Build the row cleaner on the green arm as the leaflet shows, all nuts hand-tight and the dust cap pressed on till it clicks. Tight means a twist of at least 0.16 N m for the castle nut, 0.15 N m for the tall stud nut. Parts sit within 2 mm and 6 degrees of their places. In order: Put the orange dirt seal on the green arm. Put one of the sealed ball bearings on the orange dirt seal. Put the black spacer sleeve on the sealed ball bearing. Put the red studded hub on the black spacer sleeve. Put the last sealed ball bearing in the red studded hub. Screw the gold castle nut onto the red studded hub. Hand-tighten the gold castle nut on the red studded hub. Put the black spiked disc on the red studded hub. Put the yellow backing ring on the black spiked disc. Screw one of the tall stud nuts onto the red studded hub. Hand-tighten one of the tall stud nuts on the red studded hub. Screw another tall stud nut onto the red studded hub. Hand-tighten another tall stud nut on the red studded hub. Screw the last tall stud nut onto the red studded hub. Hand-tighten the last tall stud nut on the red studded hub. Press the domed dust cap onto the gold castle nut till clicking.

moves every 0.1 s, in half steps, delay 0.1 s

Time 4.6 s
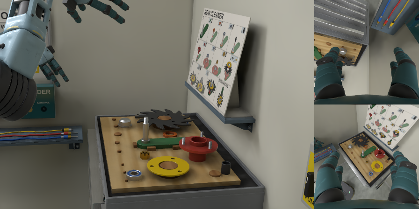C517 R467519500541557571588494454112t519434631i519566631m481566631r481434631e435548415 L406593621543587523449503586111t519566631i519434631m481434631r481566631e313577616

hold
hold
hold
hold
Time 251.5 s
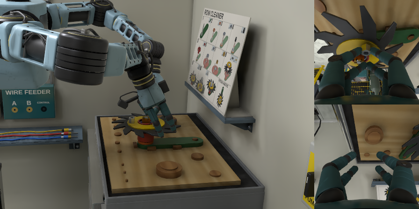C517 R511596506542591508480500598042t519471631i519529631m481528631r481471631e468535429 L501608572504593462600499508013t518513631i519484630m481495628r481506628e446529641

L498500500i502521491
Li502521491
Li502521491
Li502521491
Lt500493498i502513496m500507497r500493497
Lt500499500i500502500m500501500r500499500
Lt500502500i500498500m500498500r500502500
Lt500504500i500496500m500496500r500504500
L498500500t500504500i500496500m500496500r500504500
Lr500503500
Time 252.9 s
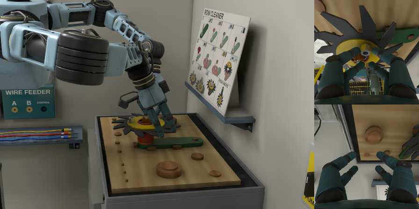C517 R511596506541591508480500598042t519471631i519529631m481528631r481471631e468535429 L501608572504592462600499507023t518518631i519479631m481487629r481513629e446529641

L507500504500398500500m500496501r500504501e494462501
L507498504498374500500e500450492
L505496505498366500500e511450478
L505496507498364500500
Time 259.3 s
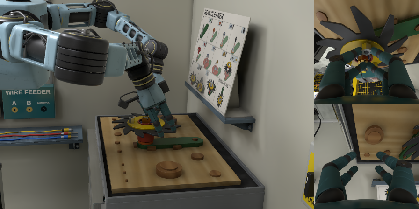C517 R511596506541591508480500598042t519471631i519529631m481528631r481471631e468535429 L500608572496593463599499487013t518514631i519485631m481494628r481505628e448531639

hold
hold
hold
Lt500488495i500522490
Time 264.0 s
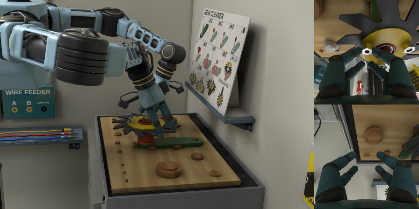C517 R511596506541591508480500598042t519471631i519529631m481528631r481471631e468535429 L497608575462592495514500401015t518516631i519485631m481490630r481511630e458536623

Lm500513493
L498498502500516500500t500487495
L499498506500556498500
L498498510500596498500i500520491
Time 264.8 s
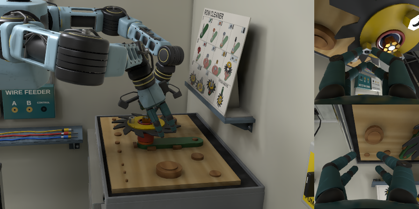C517 R511596506541591508480500598042t519471631i519529631m481528631r481471631e468535429 L497608578469593522442500419013t519515631i519486631m481495628r481506628e461535617

L509498508502628500500
L509498506500628500500e496474509
L510498502500628500500e492474519
L510498500500626500500e489470524
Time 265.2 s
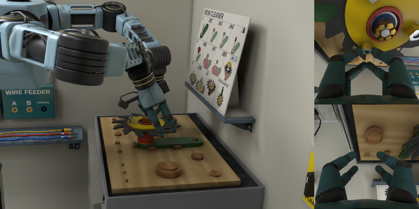C517 R511596506541591508480500598042t519471631i519529631m481528631r481471631e468535429 L500608579495592538401501485013t519515631i519486631m481495628r481506628e461531617

L509498498502626500500
L509498496502626502500
L507498493502628502500
L506498493500628502500e469480553
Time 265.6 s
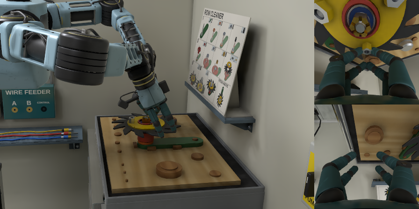C517 R511596506541591508480500598042t519471631i519529631m481528631r481471631e468535429 L503608579523592531419500559013t519515631i519486631m481495628r481506628e458526622

L504498491500628500500e464480556
L500498490500626500500e463486554
L498498489500626500500e461490551
L496500489500628500500e462492547
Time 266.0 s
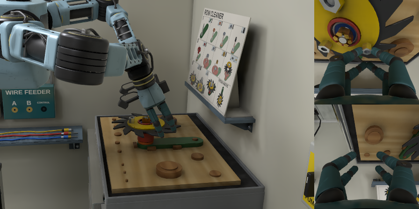C517 R511596506541591508480500598042t519471631i519529631m481528631r481471631e468535429 L504608576538592506485500599013t519515631i519486631m481495628r481506628e452523632

L494500491500628500500
L492500490500628500500
L489498492500626500500
L489498494500626500500
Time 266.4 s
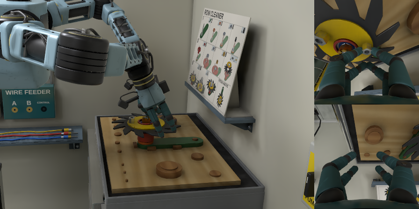C517 R511596506541591508480500598042t519471631i519529631m481528631r481471631e468535429 L503608573531592478559499580013t518515631i519486631m481495628r481506628e446522640

L487498495500626500500
L486498497500620500500
L488498500500600502500
L490498500498572502500e515526487
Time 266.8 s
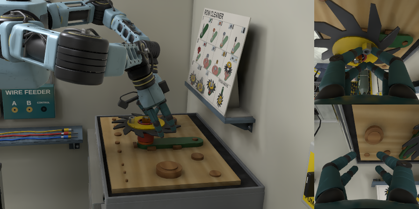C517 R511596506541591508480500598042t519471631i519529631m481528631r481471631e468535429 L501608572511593464596499526013t519515631i519486631m481495628r481506628e445528642

L494498501498540502500e513508486
hold
hold
hold
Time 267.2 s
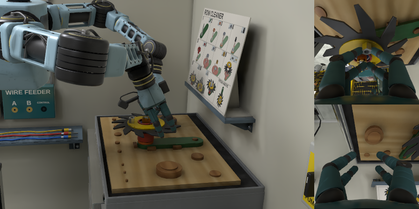C517 R511596506541591508480500598042t519471631i519529631m481528631r481471631e468535429 L500608572498592461600500494013t519515631i519486631m481495628r481506628e447530640

hold
Lt500492497i500513495m500506497r500494497
Lt500499500i500502500m500501500r500499500
Lt500502500i500498500m500498500r500502500
Lt500504500i500496500m500496500r500504500
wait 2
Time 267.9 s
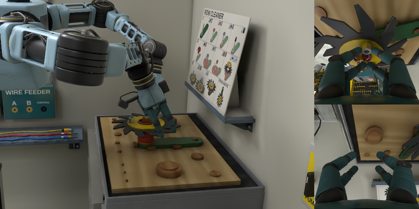C517 R511596506541591508480500598042t519471631i519529631m481528631r481471631e468535429 L500608572498592462600500494019t519518631i519483631m481492628r481509628e447530640

Lt500501500m500494501r500506501
Lm500492502r500507502
L498500502500484500500m500492502r500508502
L504500503502440500500m500494502r500506502
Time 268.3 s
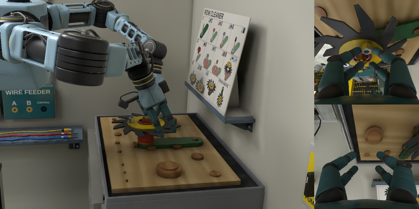C517 R511596506541591508480500598042t519471631i519529631m481528631r481471631e468535429 L500608572498592462600500494022t519520631i519481631m481486629r481514629e447530640

L507500504500398498500
L509498504500374498500m500498501e491452502
L507496506498366498500e502448488
L505496505498364500500e513458478
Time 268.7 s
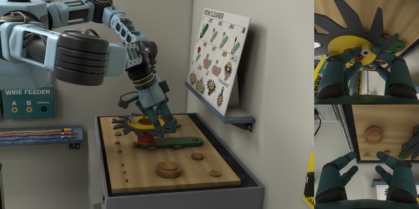C517 R511596506541591508480500598042t519471631i519529631m481528631r481471631e468535429 L502608573517593467591499542023t519520631i519481631m481481631r481519631e445526642

L505498507496364499500
L504500511498362500500e530494463
L503498513498362498500e538500453
L499498514498362498500e542504445
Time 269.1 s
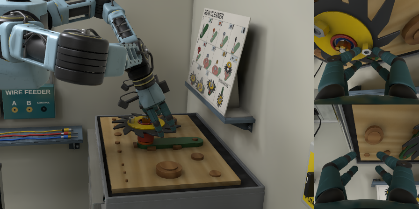C517 R511596506541591508480500598042t519471631i519529631m481528631r481471631e468535429 L504608575537593493520500598023t519520631i519481631m481481631r481519631e448521638

L495498513500362498500e543510441
L491498513500362498500e541516439
L488500510500364500500e539524437
L486500507500364500500e535528440
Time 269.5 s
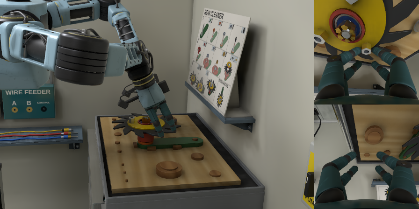C517 R511596506541591508480500598042t519471631i519529631m481528631r481471631e468535429 L503608578531592523440500580023t519520631i519481631m481481631r481519631e455522628

L484500507500364500500e527526448
L485498505500364498500
L483498503500364498500
L484500499500364498500
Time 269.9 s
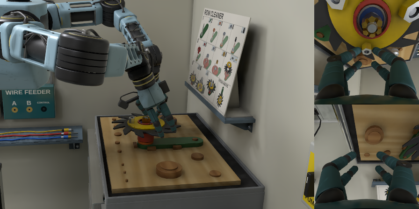C517 R511596506541591508480500598042t519471631i519529631m481528631r481471631e468535429 L501608579503592538400500508023t519520631i519481631m481481631r481519631e460526618

L484500499500364500500e508528481
L485500495500364500500e501524494
L487498493498366498500e499518504
L487500491498366498500e496520518
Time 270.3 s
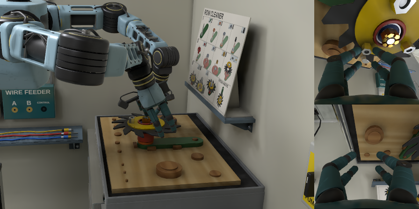C517 R511596506541591508480500598042t519471631i519529631m481528631r481471631e468535429 L498608578474592528427500431023t519520631i519481631m481481631r481519631e462532615

L492500490498364500500e490520531
L494500489498364500500e483516542
L496500491500374500500e478510549
L498498491500394500500e479502545
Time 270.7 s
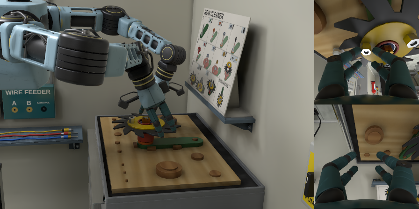C517 R511596506541591508480500598042t519471631i519529631m481528631r481471631e468535429 L497608575462593499502500400023t519520631i519481631m481481631r481519631e460535620

L499498494500424500500t500496500m500505500r500496500
L498498498498458500500
Lt500496500r500496500
Lt500496500m500505500r500496500
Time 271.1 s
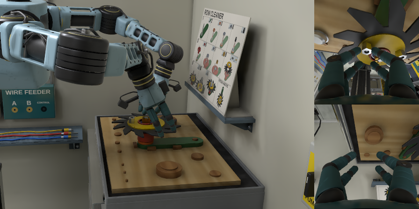C517 R511596506541591508480500598042t519471631i519529631m481528631r481471631e468535429 L497608574466593484543500410020t519517631i519481631m481484631r481517631e457535627

Lt500501500m500504500r500496500
Lt500499500i500501500m500501500r500498500
Lt500496499i500508498m500505498r500495498
Lt500489496i500517494m500514494r500486494
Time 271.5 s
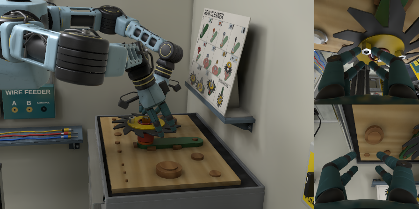C517 R511596506541591508480500598042t519471631i519529631m481528631r481471631e468535429 L497608574466593483544500410019t519516631i519481631m481488631r481513631e456535627

Lt500483492i500525488m500523487r500478488
Lt500481491i500526487m500522487r500478488
L497498504500516500500t500481491i500526487m500520488
L496498507502558500500r500481489
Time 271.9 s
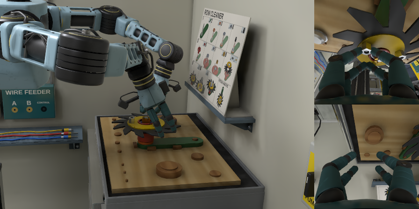C517 R511596506541591508480500598042t519471631i519529631m481528631r481471631e468535429 L497608574466593483544500410013t519514630i519485630m481495628r481506628e456535627

L496498511502600500500
L497498514502624500500e526496442
L499498514500632500500e520486451
L501498515500634500500
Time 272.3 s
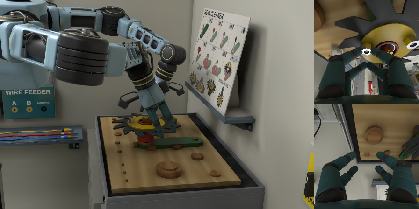C517 R511596506541591508480500598042t519471631i519529631m481528631r481471631e468535429 L497608576462593505486500401013t519514630i519485630m481495628r481506628e459535621

L503498513500634500500
L506498511502634500500
L509498508502632500500e502476492
L509498506502632500500e497470504
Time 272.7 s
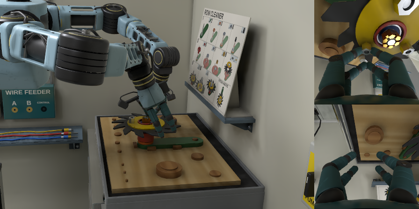C517 R511596506541591508480500598042t519471631i519529631m481528631r481471631e468535429 L498608579479592531418500443013t519514630i519485630m481495628r481506628e461533616

L509498504500632500500e493468515
L510498502500634500500e489474526
L511498498500634500500e482472537
L509498496502634500500e479476541
